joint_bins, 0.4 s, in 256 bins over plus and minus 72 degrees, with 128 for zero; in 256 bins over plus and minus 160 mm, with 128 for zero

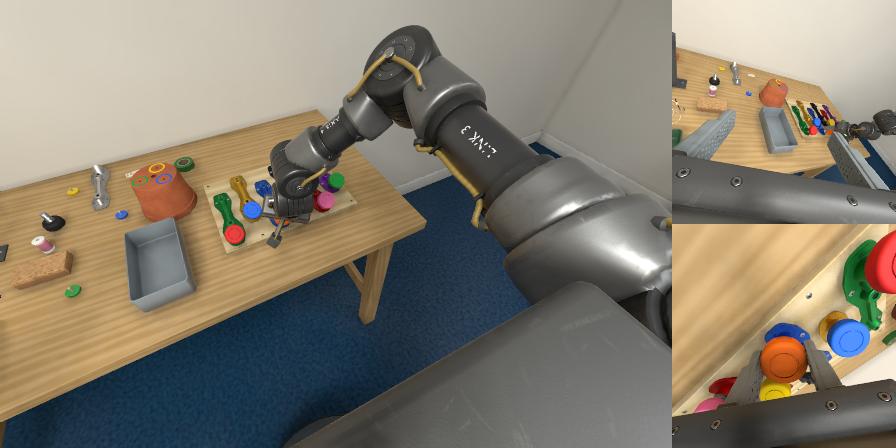R joints 98 10 -134 92 -40 -27 -162, 651 -133 48, 57 2 -82, 38 88 29, 47. L joints -19 61 63 142 -65 4 -64, 414 412 350, 84 -44 -31, -37 -89 25, 110. Torso joints 746. Base. Camera 120 -34 624, 59 -28 -76, -44 -90 0

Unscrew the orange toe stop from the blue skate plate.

128 128 128 128 127 127 129 143 128 128 128 128 128 128 128 255 128 128 128 128
